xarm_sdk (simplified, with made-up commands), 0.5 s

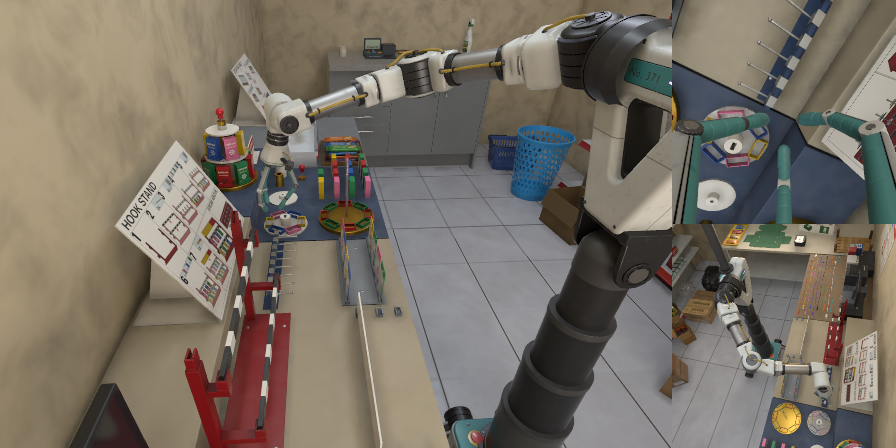R 669 -501 158, 17 0 -98, 98 0 17, 39, tips 0 -26 199, 22 13 199, -23 13 199. Base. Camera 531 526 760, -5 -83 -55, -100 6 0
arm.set_servo_cartesian([668.9, -501.0, 158.0, 170.0, 0.2, 89.7])
arm.set_gripper_position(191)
arm.move_thumb(0.0, -26.3, 199.2)
arm.move_index(22.4, 12.8, 199.1)
arm.move_middle(-22.5, 12.9, 199.3)
base.move(0.0, 0.0, 0.0)

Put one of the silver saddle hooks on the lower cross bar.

arm.set_servo_cartesian([668.2, -501.6, 115.0, 170.1, 0.2, 89.7])
arm.set_gripper_position(193)
arm.move_thumb(0.0, -25.5, 199.1)
arm.move_index(22.3, 12.8, 199.2)
arm.move_middle(-22.4, 12.9, 199.4)
